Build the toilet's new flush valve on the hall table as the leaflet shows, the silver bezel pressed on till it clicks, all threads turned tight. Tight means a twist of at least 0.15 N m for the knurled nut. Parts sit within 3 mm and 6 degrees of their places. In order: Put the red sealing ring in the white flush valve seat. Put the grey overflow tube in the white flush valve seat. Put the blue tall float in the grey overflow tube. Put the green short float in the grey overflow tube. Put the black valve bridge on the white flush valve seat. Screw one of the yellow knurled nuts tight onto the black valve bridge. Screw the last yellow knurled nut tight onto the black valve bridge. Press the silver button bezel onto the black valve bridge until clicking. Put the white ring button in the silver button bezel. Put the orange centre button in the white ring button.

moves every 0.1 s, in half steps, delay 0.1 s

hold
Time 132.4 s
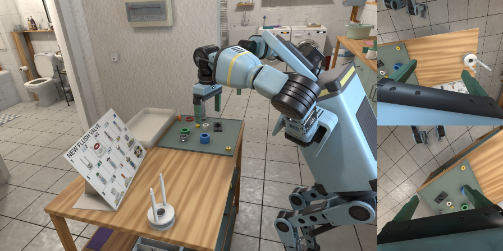C529 R563622552500600500438500421110e624582598 L513608452500600499438500422110e567571402

Re496508502
Re489522507
Re483530508
hold
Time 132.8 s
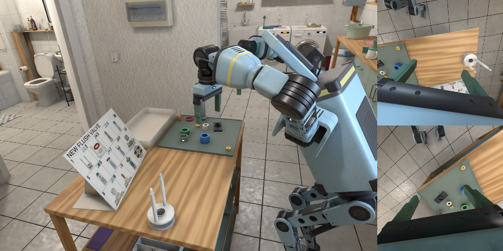C529 R563621552499600500438500421110e622586599 L513608452500600499438500422110e567571402

hold
hold
B500501501
B503503509
B507507521
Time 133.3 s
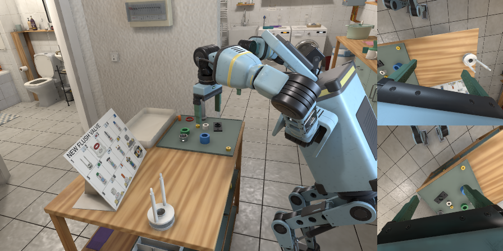C529 R563621551499600500439500421110e620587598 L513607451500600499439499421110e567571401

B512512534
B516516546
B519520556
B522523564
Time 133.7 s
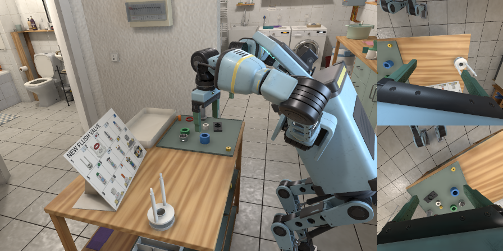C529 R546622537500600500450500413110e597587592 L510608431500600499450499414110e571571389

B523525570
B524526574
B525527575
B525527574
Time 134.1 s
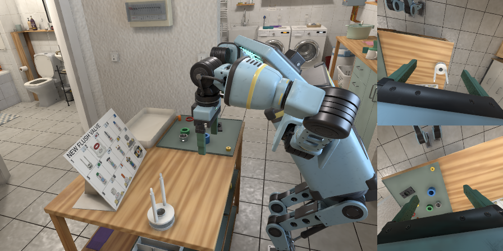C529 R523622510500600500470500405110e561587574 L512608398500600500470500405110e580571370

B523526570
B521523564
B518520556
B516516547
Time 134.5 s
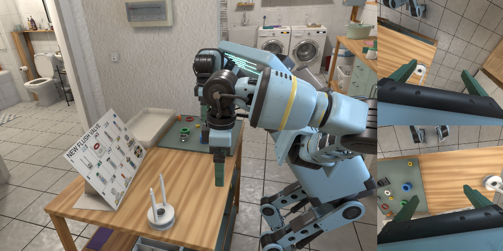C529 R508622481500600500489500401110e533587551 L519608369501600500489500401110e592571355

B512512535
B508508523
B503503510
hold
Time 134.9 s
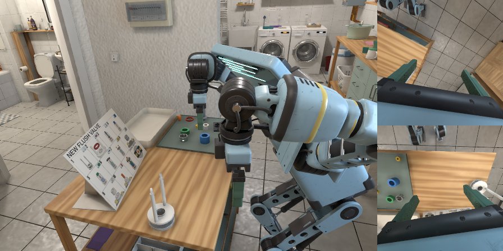C529 R504622469500600500497500400110e523586541 L523608358501600500497500400110e597571350

hold
hold
hold
hold
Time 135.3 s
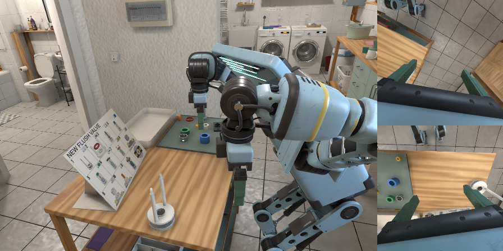C529 R505622469500600500497500400110e524587542 L524608359501600500497500400110e597571350

hold
hold
hold
R498500499
R495502497497500501500
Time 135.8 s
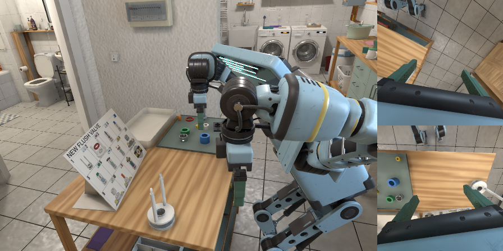C529 R505622469500600500497500400110e524587541 L524608359501600500497500400110e597571350

R493504493493500503500
R489504491491502504500
R484506488491502504500
R481508486488502504500e499504506
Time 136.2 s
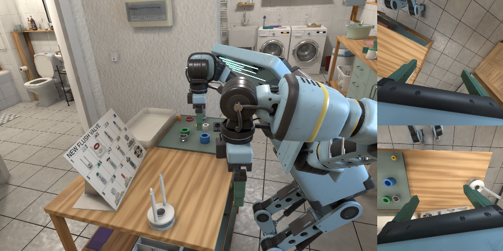C529 R503622468498600495496495400110e523588542 L524608359501600500497500400110e597571350

R477508484486502508500e500502512
R473506483483502508500e497506512
R468506480480502509500e496510514
R464506478479502511500e495514516
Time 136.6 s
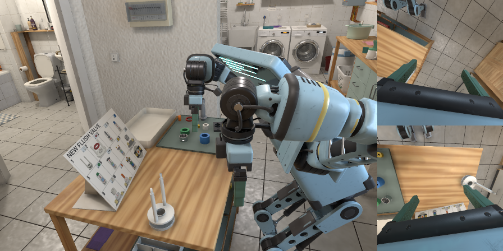C529 R497624464492598484495483401110e523589545 L524607359501600500497500400110e597571350

R463504477477500511500e495512516
R459502475475500513500e496514518
R455500477474502515500e496514518
R452498475472502515500e496516521
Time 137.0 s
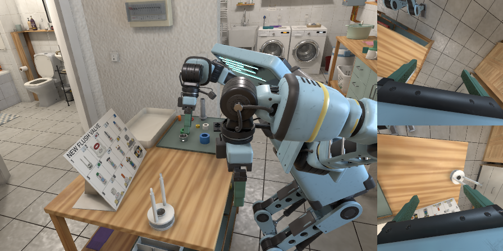C529 R488625459483593467497466406110e522592548 L524608359501600500497500400110e597571350

R449494476471500517500e495520523
R448492477470500519500e497518524
R449488480469500521500e498518527
R447484484467500522500e498520527
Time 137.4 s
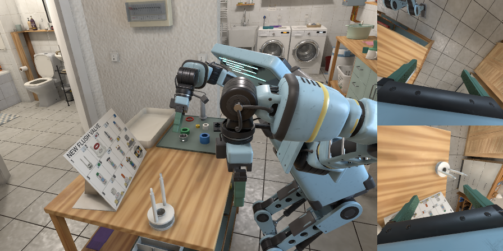C529 R477623454472581448503446416110e521596553 L523608359501600500497500400110e597571350

R448478485468500525500e498522527
R449476487467498527500e498524527
R451472491467496527500e498526527
R456470499466496528500e500526531
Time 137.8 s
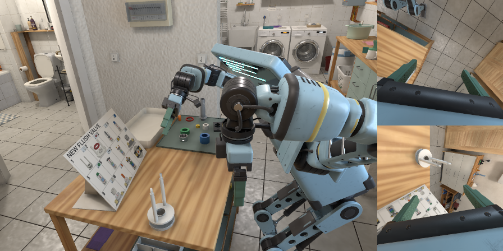C529 R466619451459559430516429431110e520601559 L524608359501600500497500400110e597571350

R461466502465496530500e502524532
R466464505467496531500e503524530
R473460509467494534500e502524527
R480460518467492534500e503530530
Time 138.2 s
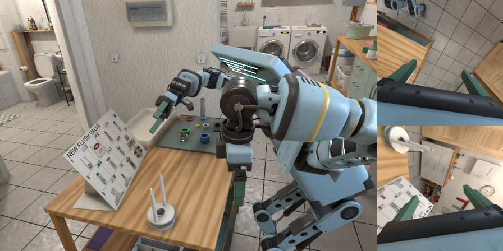C529 R458611451452530417535420451110e520606565 L524608359501600500497500400110e597571350

R485456524468492537500e504530531
R492452532470492545500e506530532
R501446540471492550500e508530533
R506440551475492560500e510530534
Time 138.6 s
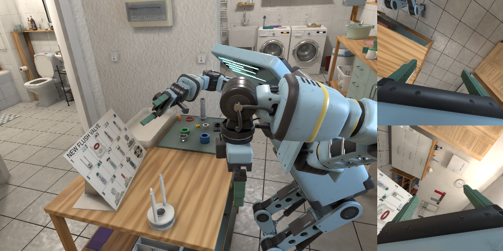C529 R456601457454495411562427472110e522613572 L524607359501600500497500400110e597571350

R513434562478496571500e511528535
R525428577484502584500e516530538 Le498500499
R530432592491512598500e520534543
R533436598498520609500
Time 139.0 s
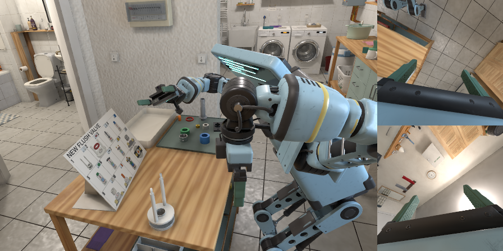C529 R460586472469460414593470480110e526619581 L523608359501600500497500400110e597571350

R532452600506528612500
R528466599512536611500
R524484599516540611500
R516498597523542608500
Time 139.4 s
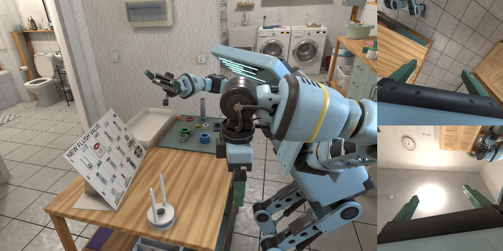C529 R467578494490448415578549461110e531622590 L524608359501600500497500400110e597571350

R509514595526544603500
R503526594530542596500
R498536595536540590500
R493542599539536585500
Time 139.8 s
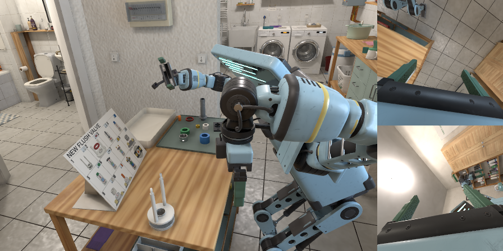C529 R469582515496464407507593463110e539622598 L524608359501600500497500400110e597571350

R491550602541532579500e533490530
R492554605542528573500e536486529
R494554609544524565500e539488529
R496558613546520559500e538492526
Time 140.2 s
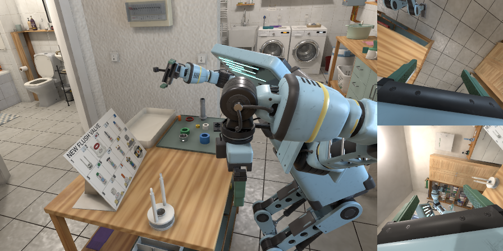C529 R467593538488490401448585498110e548620605 L524607359501600500497500400110e597571350

R500558618546518552500e536492525
R506554616545514544500e536490522
R511556615544512539500
R515552613543508533500
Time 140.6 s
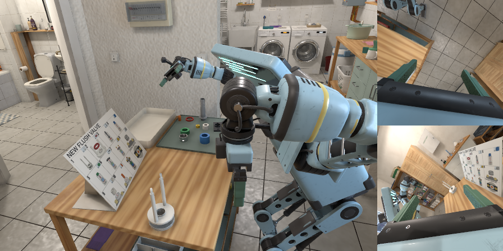C529 R468605563475517405422555530110e556619610 L524608359501600500497500400110e597571350

R522552610542506528500
R527548606537504523500
R530544601535502519500e532494513
R532542593533502515500
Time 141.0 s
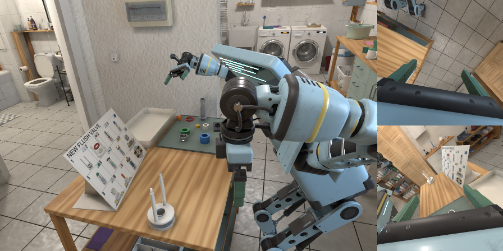C529 R473616587466538414415527546110e563619613 L524608359501600500497500400110e597571350

R535538585529500511500
R535536576526500507500
R533530568522500506500
R533528560518498504500
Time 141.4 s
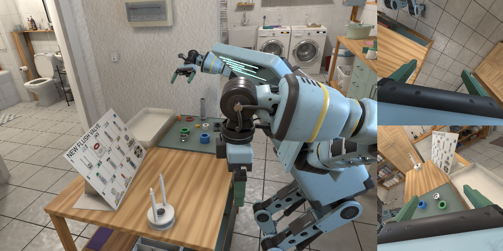C529 R480624605462552423414510550110e568619616 L523608359501600500497500400110e597570350

R530524551517498503500
R526520542515498502500
R522516533512498500500
R518512525507500500500
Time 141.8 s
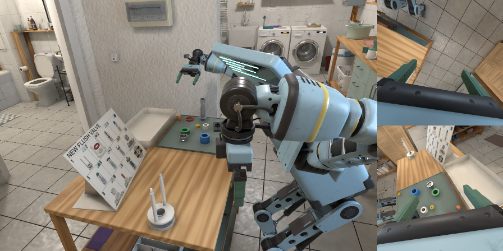C529 R487629616462559429413502549110e571619616 L524608359501600500497500400110e597570350

R513508517504500500500
R508506510
R502502504
hold
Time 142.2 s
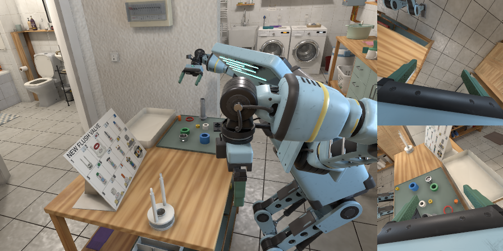C529 R489631619462561431413500549110e572620617 L524608359501600500497500400110e597570350

R498500499502500501500
hold
R500502500500500500470
R500514500
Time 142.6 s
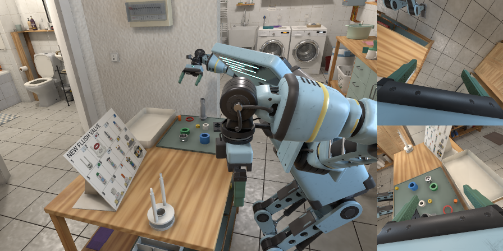C529 R489631619461561431413500549109e572620617 L524608359501600500497500400110e597570350

R500530500
R500546500
R500558500
R501574503
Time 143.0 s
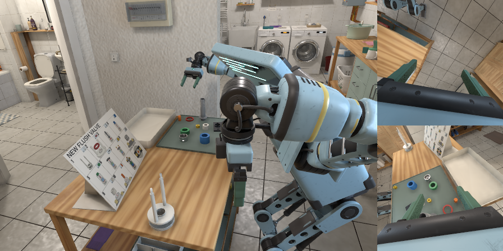C529 R489639619462561431413500549080e575623618 L524608359501600500497500400110e597570350

R499586502
R499596502
R500598500
R500592500e503512502
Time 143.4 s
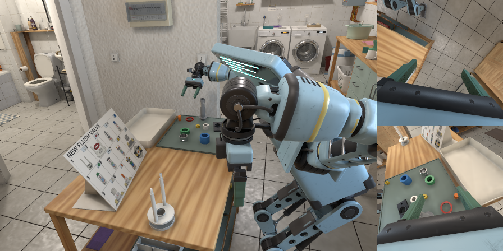C529 R489658619462561431413500548080e577628618 L524608359501600500497500400110e597570350

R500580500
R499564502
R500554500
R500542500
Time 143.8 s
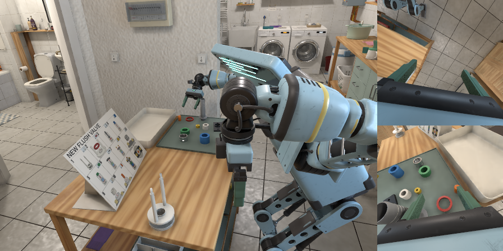C529 R489674619462561431413500548080e576630618 L524608359501600500497500400110e597571350

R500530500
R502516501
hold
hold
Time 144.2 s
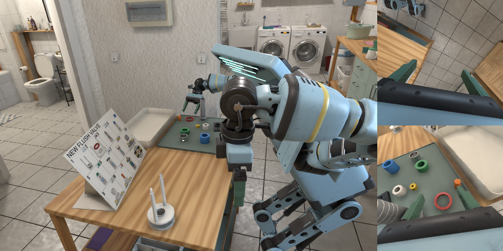C529 R489680619462561431412500548080e575632618 L524608359501600500497500400110e597571350

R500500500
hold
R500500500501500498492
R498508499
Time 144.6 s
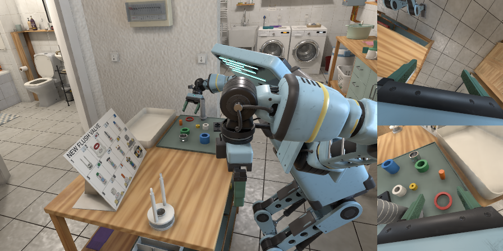C529 R489680619462561431413500548080e575631618 L524608359501600500497500400110e597571350

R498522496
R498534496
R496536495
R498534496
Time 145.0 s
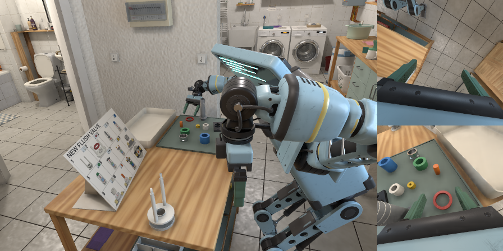C529 R489685619462562431413500548072e573633617 L524608359501600500497500400110e597571350

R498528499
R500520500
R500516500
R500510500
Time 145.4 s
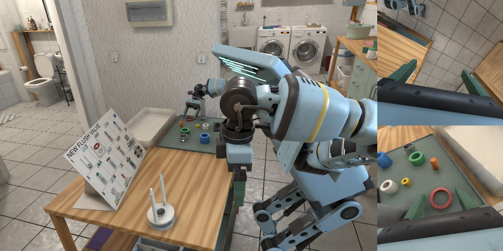C529 R489690618462562431412500548072e572635617 L524608359501600500497500400110e597571350

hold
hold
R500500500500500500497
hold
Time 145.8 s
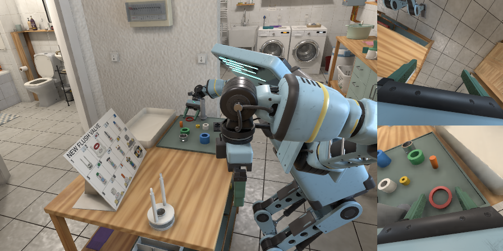C529 R489691619462562431412500548069e572635617 L524608359501600500497500400110e597571350

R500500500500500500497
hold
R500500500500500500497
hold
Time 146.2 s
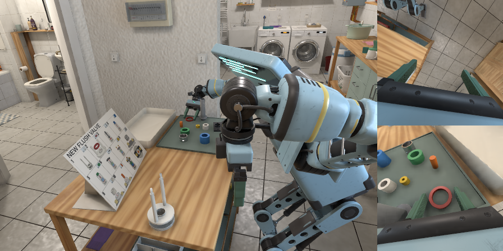C529 R489691619462562431412500548063e572635617 L524608359501600500497500400110e597571350

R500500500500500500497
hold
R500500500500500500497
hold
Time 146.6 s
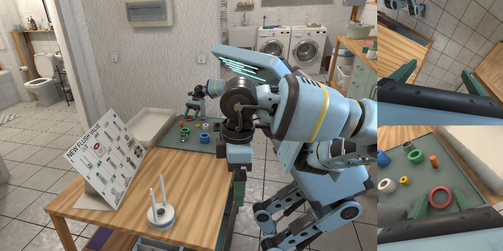C529 R489691619462562431412500548057e572635617 L524608359501600500497500400110e597571350

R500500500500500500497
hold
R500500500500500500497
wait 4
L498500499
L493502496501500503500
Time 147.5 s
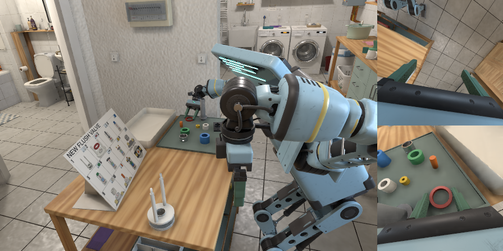C529 R489691619462562431412500548055e572635617 L523608359501600500497500400110e597571350

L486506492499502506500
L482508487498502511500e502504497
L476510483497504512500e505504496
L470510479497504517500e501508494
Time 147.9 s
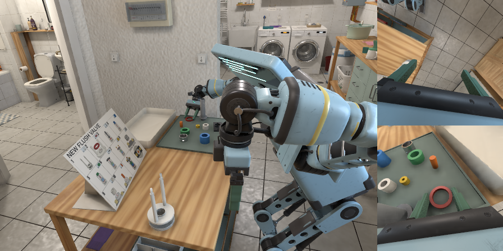C529 R489691619462562431412500548055e572635617 L520609356494600498495498400110e597572349

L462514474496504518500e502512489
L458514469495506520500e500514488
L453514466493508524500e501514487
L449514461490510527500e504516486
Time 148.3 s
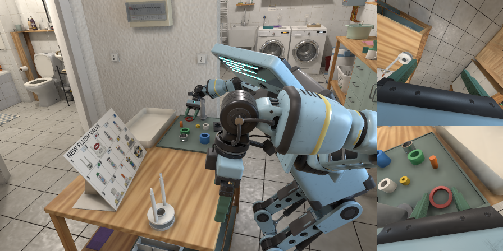C529 R489691619462562431412500548055e572635617 L510612350479598495491493401110e597575347

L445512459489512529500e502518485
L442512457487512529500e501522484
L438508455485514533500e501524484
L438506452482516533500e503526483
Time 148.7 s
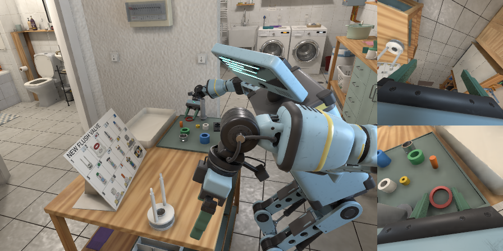C529 R489691619462562431412500548055e572635617 L498615341457590490484481403110e597579344

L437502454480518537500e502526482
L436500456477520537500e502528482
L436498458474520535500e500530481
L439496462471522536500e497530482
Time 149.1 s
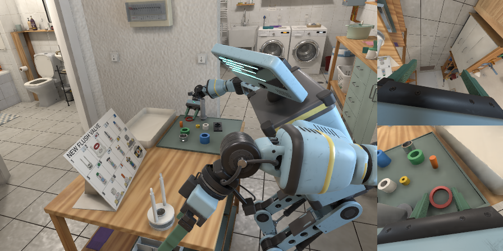C529 R489691619462562431412500548055e572635617 L484615331433573484478461411110e596585340

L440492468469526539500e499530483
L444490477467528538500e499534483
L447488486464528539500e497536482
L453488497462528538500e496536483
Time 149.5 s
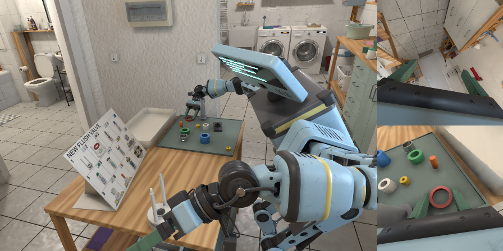C529 R489691619462562431412500548055e572635617 L471613326413547486476434429110e596592336

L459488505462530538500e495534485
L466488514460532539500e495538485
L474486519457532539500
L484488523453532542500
